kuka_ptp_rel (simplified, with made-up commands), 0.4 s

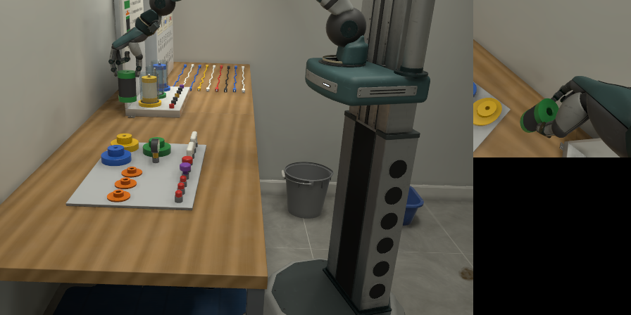R joints 18 38 91 14 0, 684 -185 213, 0 0 -100, 95 -31 0, 32, tips 15 15 124, 16 78 125, 6 45 63. Torso joints 727. Base. Camera 757 1298 518, -26 -89 -37, -96 27 3

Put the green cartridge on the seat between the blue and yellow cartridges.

PTP_REL {A1 9.66, A2 -0.71, A3 -3.11, A4 3.98, A5 0.07}
GRIP(16.6)
